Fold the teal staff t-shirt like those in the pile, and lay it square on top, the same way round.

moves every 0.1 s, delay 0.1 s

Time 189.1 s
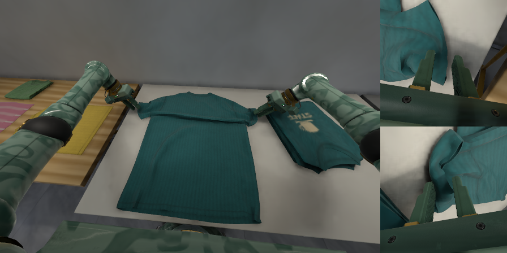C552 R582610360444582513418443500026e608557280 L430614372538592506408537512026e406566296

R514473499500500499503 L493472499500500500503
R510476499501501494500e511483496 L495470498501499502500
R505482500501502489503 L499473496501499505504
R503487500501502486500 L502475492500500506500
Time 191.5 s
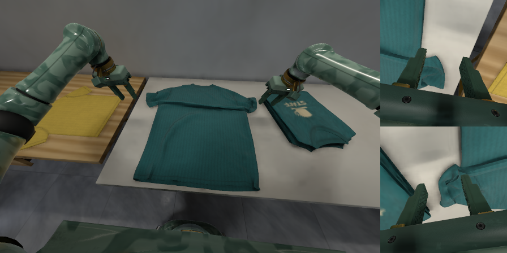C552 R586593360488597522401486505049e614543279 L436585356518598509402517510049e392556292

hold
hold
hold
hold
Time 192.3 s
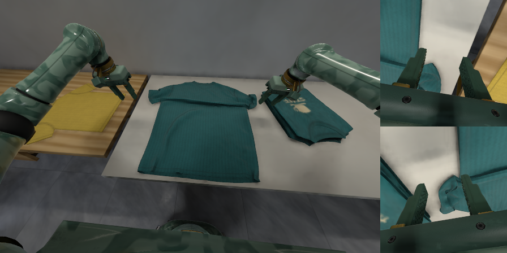C552 R586594360488597522401486505049e613542279 L436585356518598509402517510049e392556291

hold
R498499489498500499497 L503500489499500501497
R495499476497500498489 L507502477499500501489
R491498462495500497500 L511503464498500502500
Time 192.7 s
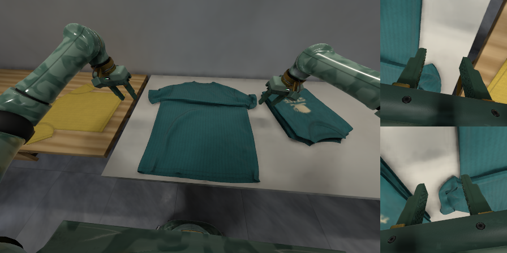C552 R585594358488597521401487505046e614542278 L436585354518598508402517510047e391556290

R488498452493500496492 L513505455497500503492
R487499449492501496500 L514508453496499503500
R487500448491501496491 L514510454496499503492
R486499448491500496500 L514510455495500503500e493501492
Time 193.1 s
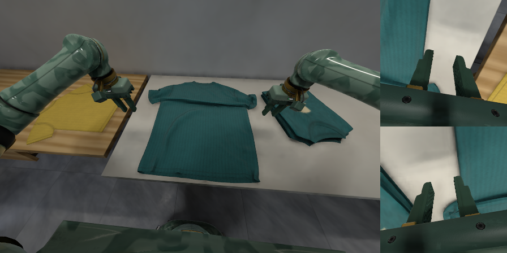C552 R581594340494599513400493507030e621540271 L442588337514599505401513509030e385555285

R485499448491500496494 L513511456495500504493
R484502449491500497500 L513514457495500504500
R483505450492500499494 L512515460495500503495
R482510451493500500500 L511517462494500503500
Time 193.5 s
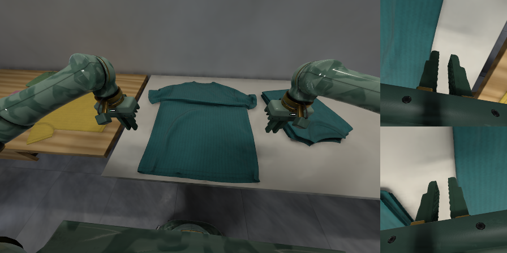C552 R574594318500600501400500508015e625537266 L447593318508600499401508508015e382555282

R481516453493500500500 L511519464494500504497
R481520455493500501500 L510521466494500504500
R482522457494500501492 L509521470494501504495e506513502
R486519465495500501500 L507518476495501503500
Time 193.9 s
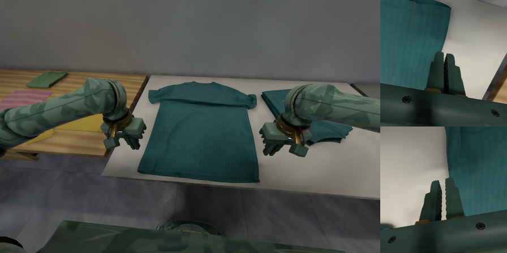C552 R566601298500600491400500508008e627539263 L452601302502600491400503507003e383557282

R489514475496500501500 L505513483497500502500
R494507487 L502507492
R498502495
hold
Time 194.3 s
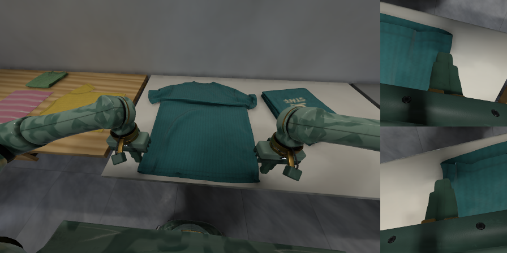C552 R562607287499599486400500508000e626542262 L454607295499599487400500508000e385561282

R500500500
L500499499
hold
R499501500 L500501500
R499505501 L501505500
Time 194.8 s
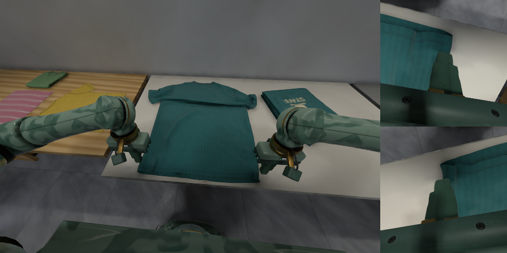C552 R562607287499599486400500508000e627542262 L454607295499599487400500508000e385561282

R498510502 L501510500
R497514502 L502514500
R497515503 L502516500
R497516504 L502517500
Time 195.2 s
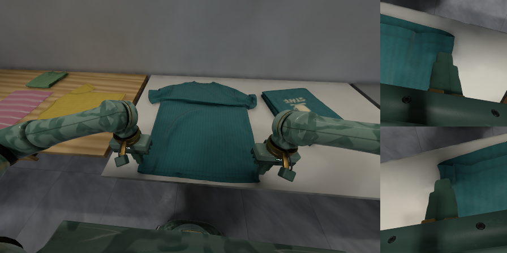C552 R561611287499599486400500508000e625545264 L455611295499599486400500508000e386564281

R497514503 L502515500
R497511502 L501511500
R498507501 L501507499
hold
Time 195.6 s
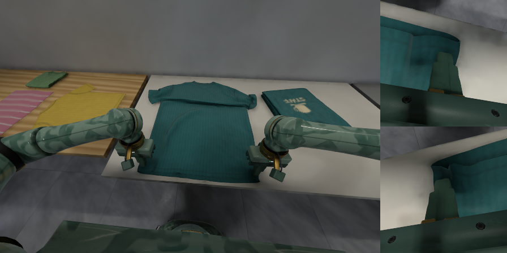C552 R560618289499599486400500508000e624548265 L455618295499599486400500507000e387568280

R500501500
L500500500
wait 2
R500501498 L500500499
R500501497 L500501497
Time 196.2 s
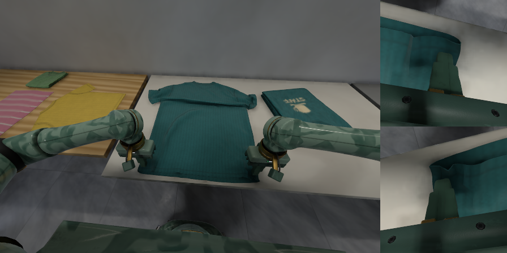C552 R559618289499599486400500508000e624548266 L456618295499599487400500507000e387568280

R500502495 L500501495
R500501492 L499501494
R500501491 L499501493e499504496
R500501492 L499501492
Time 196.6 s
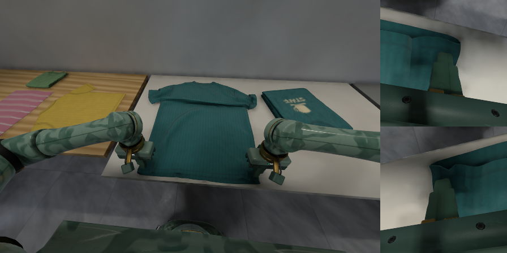C552 R559618287499599487400500508000e624548265 L455619293499599487400500507000e386568279

R500501492 L499501493
R500501491 L499501493
R501501491 L499501493
R501501492 L499501493
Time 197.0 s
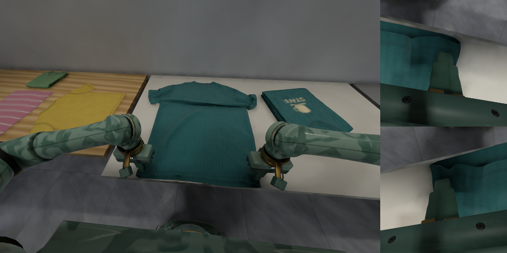C552 R559618284499599487400500508000e625549264 L455619291499599487400500507000e386569278

R500501492 L499501493
R500501492 L499501493
R501501493 L500501494
R501501494 L500501496
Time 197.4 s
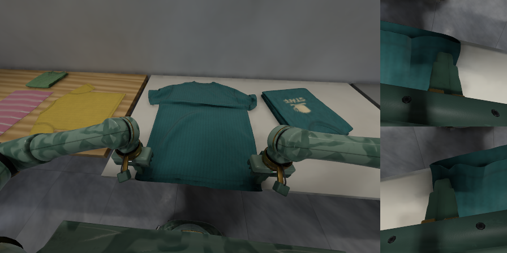C552 R559618281499599487400500508000e626549262 L455619288499599487400500507000e385569277

L500501497
hold
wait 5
R500501498 L499501498
R500501496 L499501497
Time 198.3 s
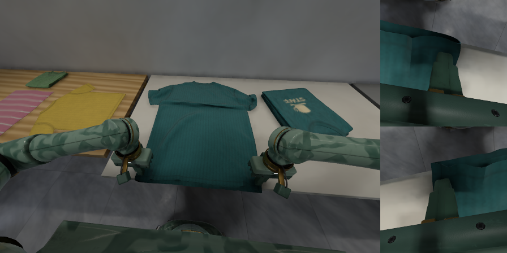C552 R560618280499599487400500508000e626549262 L455619287499599487400500507000e385569277

R500501494 L500501496
R500501493 L500501494
R500501493 L499501493
R499501493 L499501494
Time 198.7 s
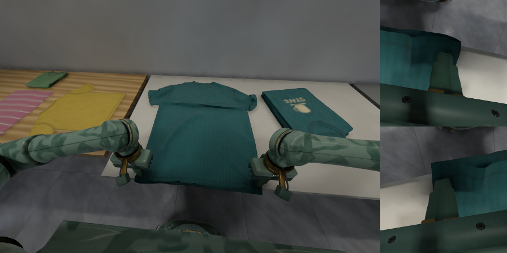C552 R559618279499599487400500508000e626549261 L455619286499599487400500507000e384569277

R499501494 L499501495
R500501496
L500501498
R500501498
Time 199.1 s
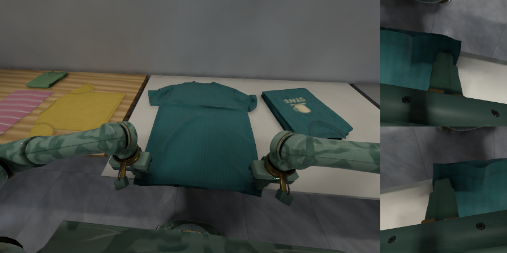C552 R559618277499599487400500508000e627549261 L454619284499599487400500507000e384569276

hold
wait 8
R500491499 L500490499
R501480500500500500514 L502479499499500500514
R502470510504500499509 L512470501499500500509
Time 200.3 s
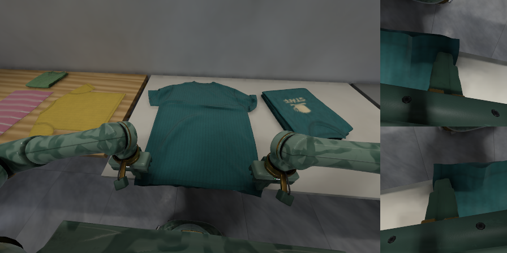C552 R559617277499599486400500508000e627548261 L455617284499599487400500507000e384568277

R503466520507500499507 L524467503498500500500
R505470530507500499500 L535471505498500500505
R506477538508500499510 L542479505497500500510e542492536
R507483544509500499500 L545488503497500500500e546499531
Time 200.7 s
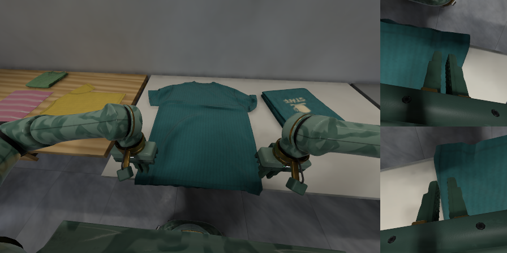C552 R561604285500600495400500508013e627541261 L464604285499599485400500508008e392561289

R507486547511500499509 L546496499497500500504e547502526
R507488549511500499500 L545499495497500500500e546503520
R507490550511500499509 L544499492497500499504e544503515
R507492550511500499500 L543500490497500499500e543503511
